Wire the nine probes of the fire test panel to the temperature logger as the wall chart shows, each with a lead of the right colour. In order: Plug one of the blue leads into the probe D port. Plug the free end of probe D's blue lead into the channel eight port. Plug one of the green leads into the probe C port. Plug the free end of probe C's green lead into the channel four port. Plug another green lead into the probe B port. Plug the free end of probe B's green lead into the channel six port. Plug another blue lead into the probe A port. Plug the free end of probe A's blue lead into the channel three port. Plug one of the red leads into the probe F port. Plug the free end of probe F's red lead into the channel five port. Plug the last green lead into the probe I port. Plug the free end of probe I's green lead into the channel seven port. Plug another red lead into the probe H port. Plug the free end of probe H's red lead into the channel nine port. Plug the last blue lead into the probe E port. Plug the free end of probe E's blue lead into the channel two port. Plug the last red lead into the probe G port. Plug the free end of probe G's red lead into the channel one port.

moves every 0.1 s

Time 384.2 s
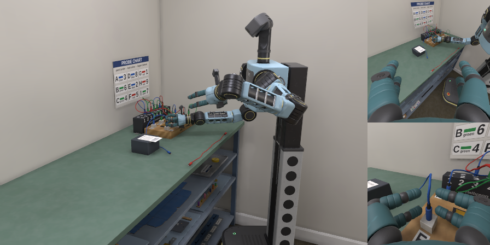C516 R469644751400505492492500600022t518481609i519519609m481519609r481481609e600634761 L523572571469540586594500534111t519566631i519434631m481434631r481566631e602578559

R508496501r500501500
R514493502
R520487502
R524480503m500501500
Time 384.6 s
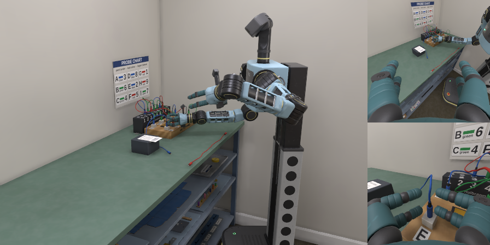C516 R472643751400506492492501600021t518482609i519519609m481517609r481481609e603633762 L523572571469540586594500534111t519566631i519434631m481434631r481566631e602578559

R528467504e525490521
R531457504e527486527
R534449504e528482530
R536446503e528480529
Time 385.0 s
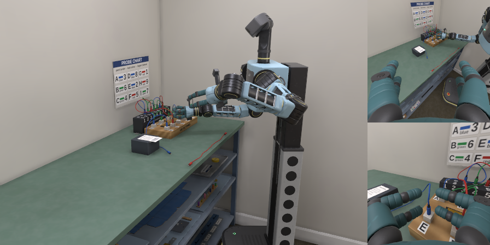C516 R483630752400506493493500600021t518482609i519519609m481519609r481481609e613629771 L523572571469540586594500533111t519566631i519434631m481434631r481566631e602578559

R534448502e525480526
R530454502e521482521
R522466502e515486514
R514478501e509491508
